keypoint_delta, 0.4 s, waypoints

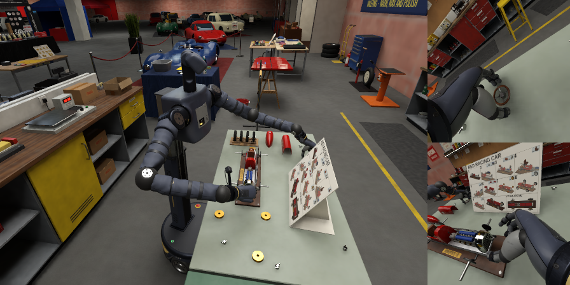R 150 770 899, 15 57 81, 98 -2 -17, 46, tips 15 5 124, 15 88 125, 6 43 74, -10 40 66, -21 39 59. L 608 872 1317, 2 100 0, -99 2 10, 63, tips 15 -8 124, 24 -86 125, 6 -86 125, -10 -40 66, -21 -39 59. Base. Camera 892, -1 49 87, 100 3 0

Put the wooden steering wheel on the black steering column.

R500500500504500499495500501t500500500i500501500m500500500r500500500l500500500 L500502500496500500505498499t500500500i500500500m500500500r500500500l500500500 B500500500
